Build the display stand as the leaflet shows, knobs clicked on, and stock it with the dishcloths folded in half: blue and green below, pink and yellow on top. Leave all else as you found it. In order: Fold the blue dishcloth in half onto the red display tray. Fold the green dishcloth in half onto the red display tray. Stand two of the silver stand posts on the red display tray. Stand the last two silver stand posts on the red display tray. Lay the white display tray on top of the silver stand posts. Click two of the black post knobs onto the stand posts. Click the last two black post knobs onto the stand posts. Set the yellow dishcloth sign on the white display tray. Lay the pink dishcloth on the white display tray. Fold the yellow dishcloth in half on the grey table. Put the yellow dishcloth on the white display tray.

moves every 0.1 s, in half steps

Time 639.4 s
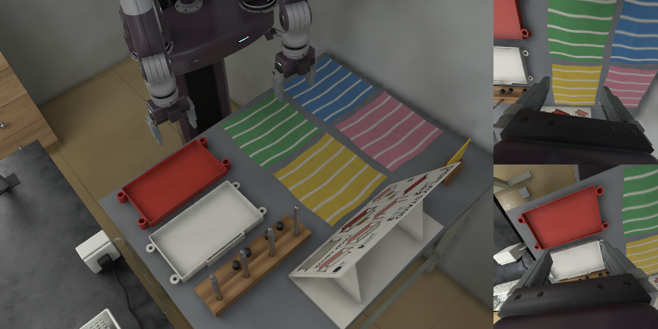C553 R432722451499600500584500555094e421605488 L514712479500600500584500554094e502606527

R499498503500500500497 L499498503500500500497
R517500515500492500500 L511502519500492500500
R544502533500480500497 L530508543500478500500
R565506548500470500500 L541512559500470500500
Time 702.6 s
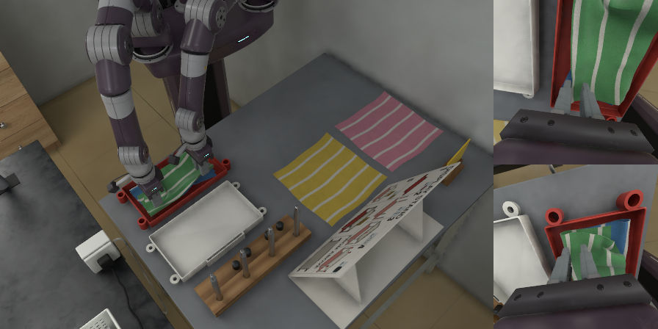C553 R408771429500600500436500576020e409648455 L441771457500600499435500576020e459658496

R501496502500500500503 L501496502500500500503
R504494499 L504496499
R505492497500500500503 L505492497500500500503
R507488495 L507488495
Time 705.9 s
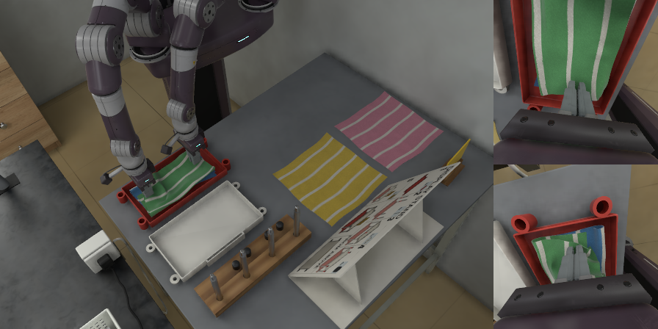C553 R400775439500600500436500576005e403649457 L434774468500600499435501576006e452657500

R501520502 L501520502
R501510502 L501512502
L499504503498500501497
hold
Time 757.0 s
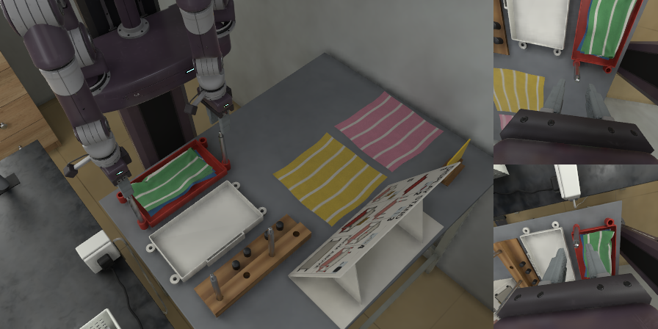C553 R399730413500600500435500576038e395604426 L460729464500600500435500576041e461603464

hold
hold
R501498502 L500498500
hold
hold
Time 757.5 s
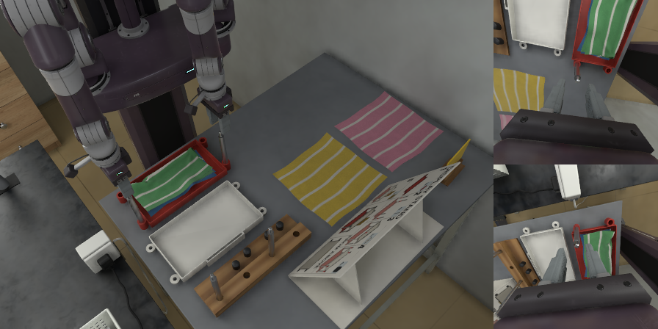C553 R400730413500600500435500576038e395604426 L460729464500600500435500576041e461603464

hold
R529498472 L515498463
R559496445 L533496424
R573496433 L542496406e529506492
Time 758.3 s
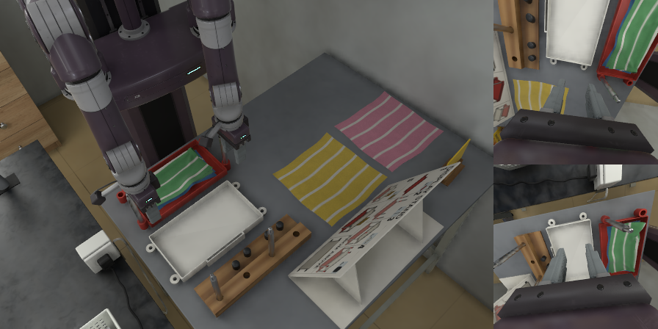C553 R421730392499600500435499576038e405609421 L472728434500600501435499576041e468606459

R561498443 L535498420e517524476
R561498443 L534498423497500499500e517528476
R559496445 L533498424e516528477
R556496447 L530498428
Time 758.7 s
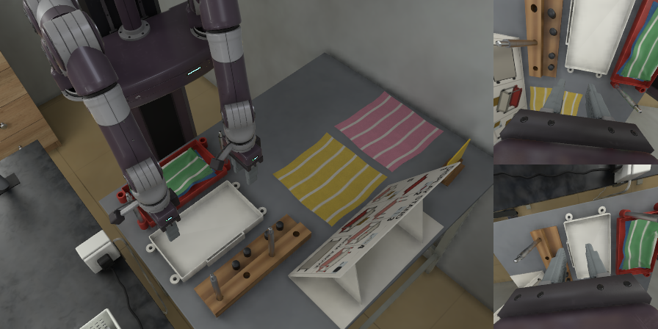C553 R434730379499600500436499576038e411615416 L479728418500600500435499576041e472611454

R554496448 L530498431
R552498449 L529498433
R551498450 L528498435
R550498453 L528498435
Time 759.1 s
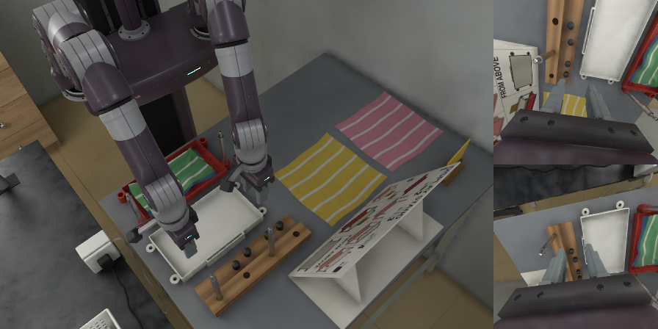C553 R445730368499600500436499576038e417622411 L486728403500600500435500576041e475619450

R549498454499500498500 L527500437
R547502455 L527504440
R545506457 L525508444
R542510459 L522512448
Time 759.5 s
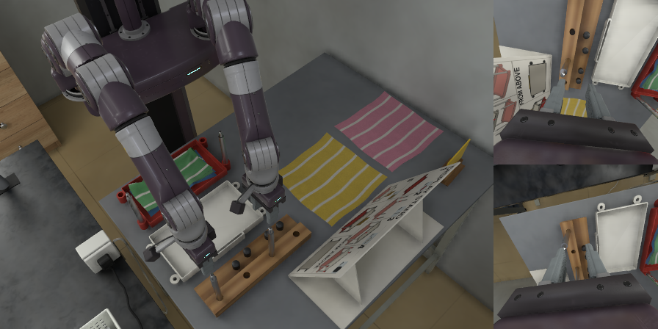C553 R455731358499600500436499576038e422632407 L491729390500600500435500576041e478629445

R538512464 L521514454
R522508480499500498500 L513510474
R508502494
L499498503
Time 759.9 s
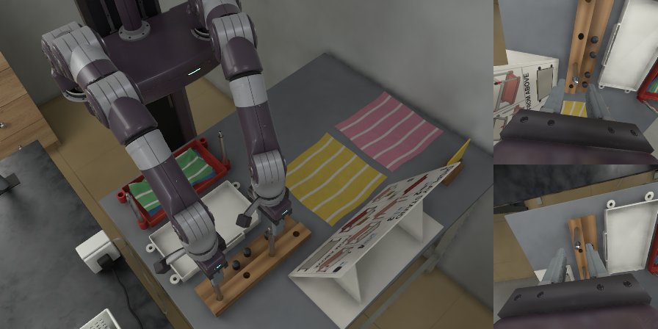C553 R459733354499600500436499576038e424640404 L494731385500600500435500576041e479637442

hold
hold
R498500501
hold
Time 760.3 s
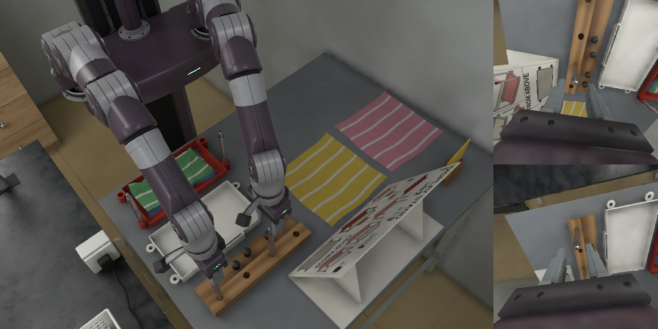C553 R459733354500600500436500577038e424640404 L494731385500600500435500576041e479637442

R496498501
R497498502
hold
hold
hold
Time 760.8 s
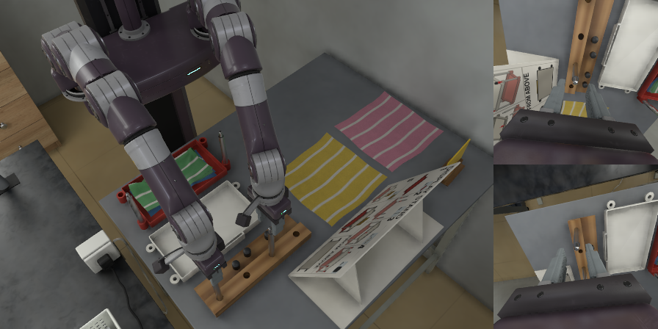C553 R458733354500600500436500577038e424640404 L494731385500600500435500576041e479637442

R499518503 L500518500
R499538506 L500536500500502500500
R499546506 L498546501
R501542504 L498542501500500500497
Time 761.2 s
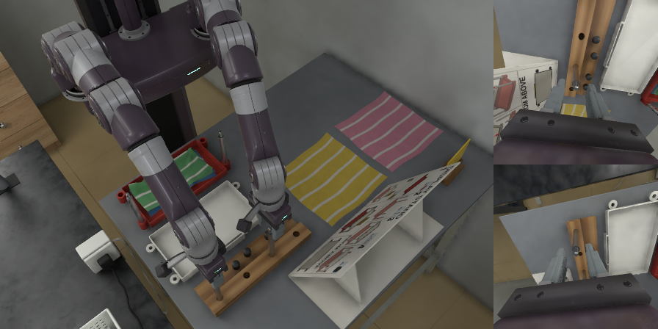C553 R458740354500600500436500576038e425644404 L494737384500600500436500577041e479643441

R499542506 L499542503500500500497
R499542503 L499542503
R499540503 L499542503
R499538503 L499540503
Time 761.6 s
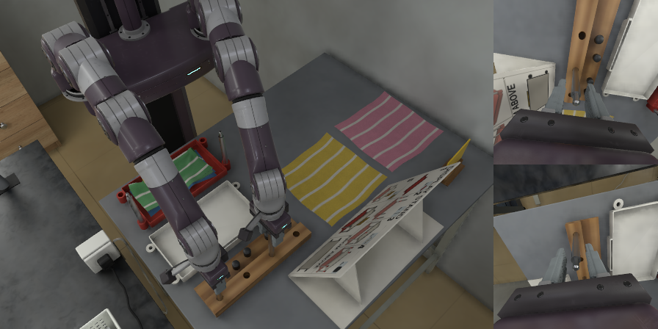C553 R458749355500600500436500576038e425652403 L494747384500600501436500577038e479651440

R499530503 L499530503
R499520503 L499520503
R499508503
hold
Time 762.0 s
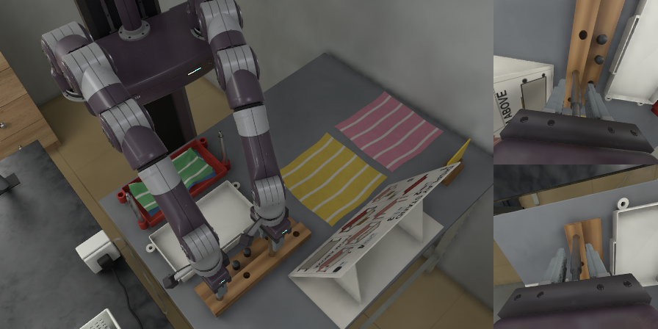C553 R458754355500600500436500576038e425657403 L494752384500600500436500577038e480656440

hold
R498498501500500500480 L499498503498500501480
hold
R499498503 L499498503500500500500
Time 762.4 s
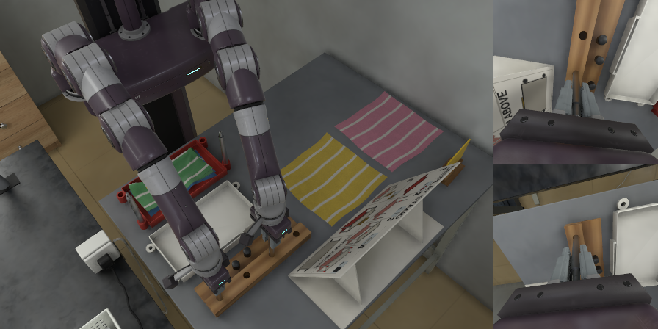C553 R458754355500600500436500576018e425657403 L494752384500600500436500577018e480655440

hold
hold
hold
R499498503500500500482 L499498503500500500482
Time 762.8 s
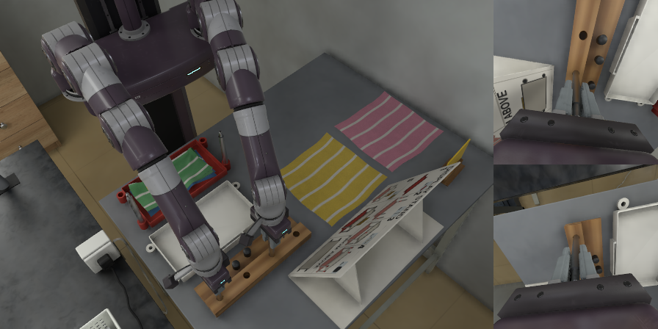C553 R458754355500600500436500576018e425657403 L494752384500600500436500577018e480656440

hold
hold
hold
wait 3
L499498506
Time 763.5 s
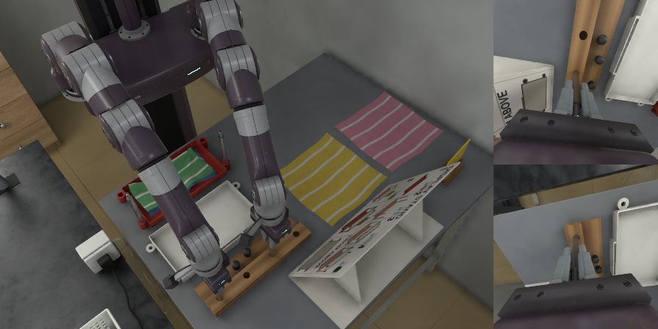C553 R458754355500600500436500576015e425657403 L494752384500600500436500577015e480656440

R498496504
L499498506
hold
R501496504
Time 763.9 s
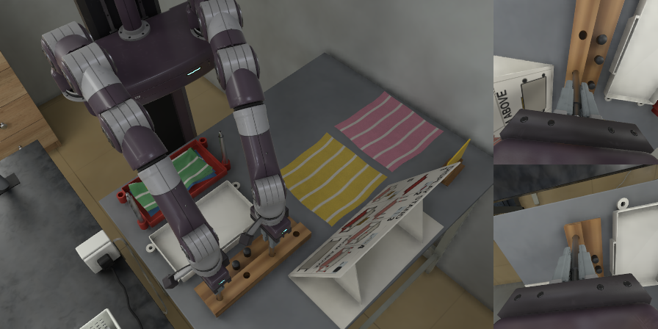C553 R458754355500600500436500576015e425657403 L494752384500600500436500577015e480655440

hold
R499494503 L498496504
R499488503 L498490504
R498482504 L499482503
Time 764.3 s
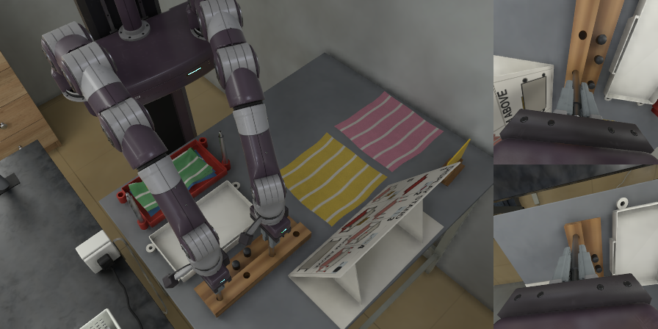C553 R458753355500600500436500576015e425656403 L493751384500600500436500577015e479654440

R498472504 L499472503
R498464504 L499464503
R499454503 L499454503
R498448504 L499448506
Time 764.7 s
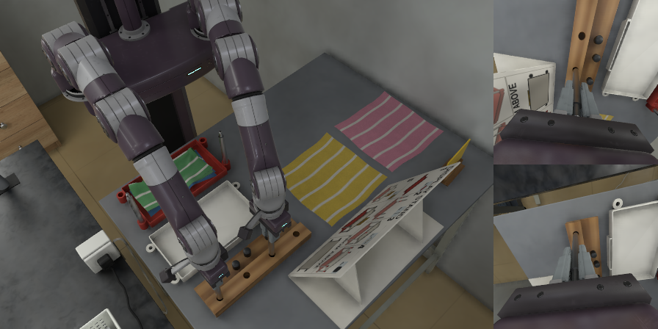C553 R458745355500600500436500576015e425650403 L493743384500600500436500577015e479649440

R492450513 L494450512
R485456520 L489456520
R479464529 L482466530
R473472538 L476474539
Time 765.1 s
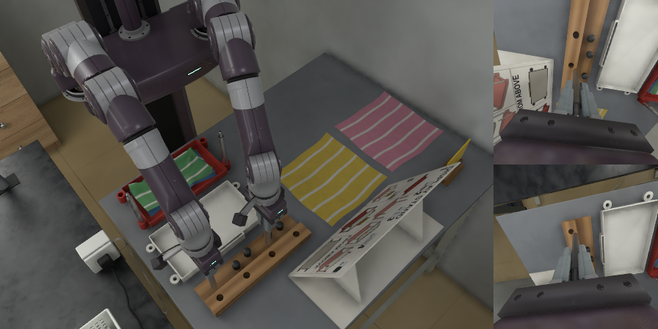C553 R455737359500600500436500576015e423638405 L491735389500600500436500577015e478637442

R467482544 L471482547
R462488551 L466490553
R457494557 L462494561
R453496559 L461496563
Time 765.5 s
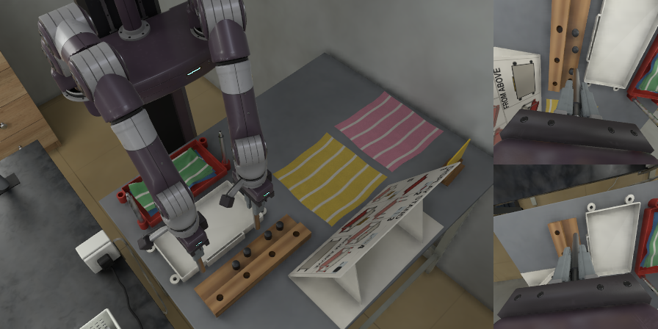C553 R447735370500600500435500576015e420627410 L483734400500600499436500577015e475626446

R468496539 L475496544
R487498516
hold
R502500499
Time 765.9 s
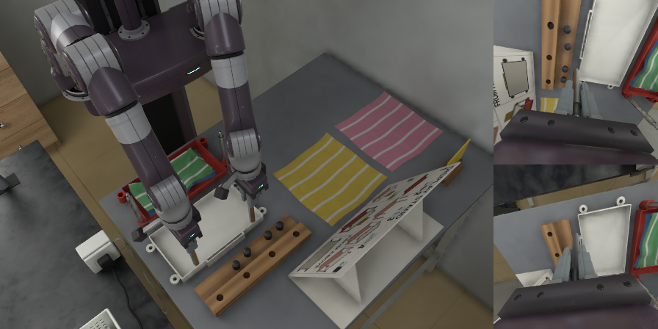C553 R444735373500600500435500576015e418624412 L481734403500600500436500577015e473623447

hold
hold
L498496504
R499496503
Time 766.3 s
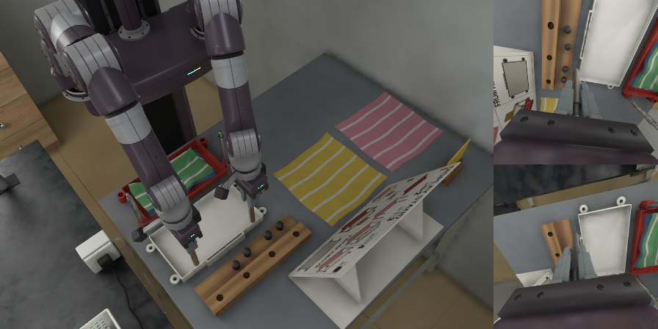C553 R444735373500600500435500576015e418624412 L481734404500600500436500577015e473623447

L498498501
hold
hold
hold
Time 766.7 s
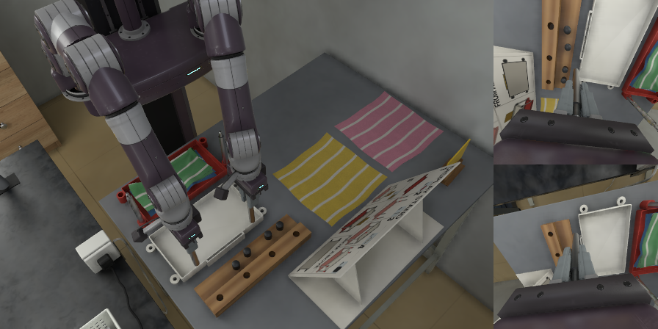C553 R444735373500600500435500576015e418624412 L481734403500600500436500577015e473623447

B496500500
B484500500
B468500500
L495492511 B455500500
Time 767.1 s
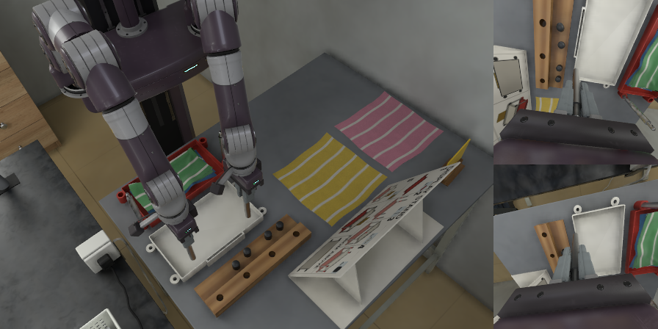C553 R440736379500600501435499576015e414624417 L477734410499600501436499577015e469623453

B447500500
B446500500
B451500500
B463500500
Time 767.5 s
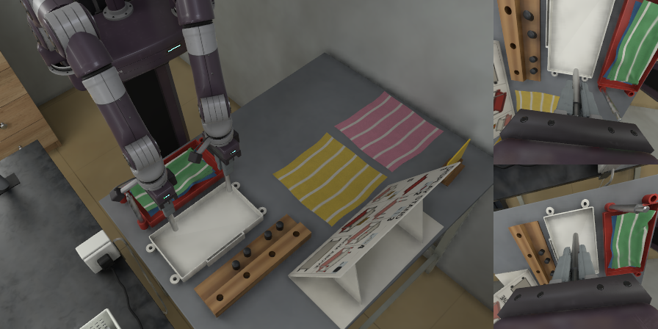C553 R427734399500600500435500576015e403624435 L464733430500600500436500577015e458623471

B478500500
hold
hold
hold
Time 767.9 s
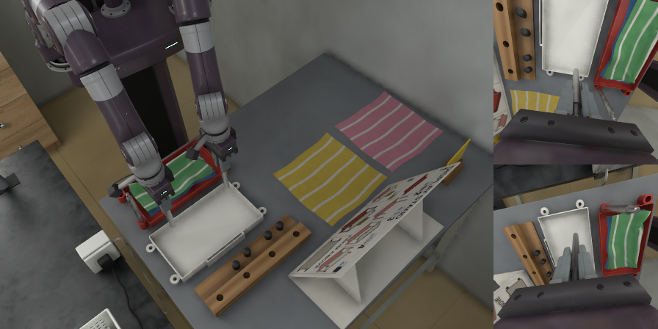C553 R426735401500600500435500576015e400624440 L463734431500600500436500577015e455623476

hold
hold
hold
hold
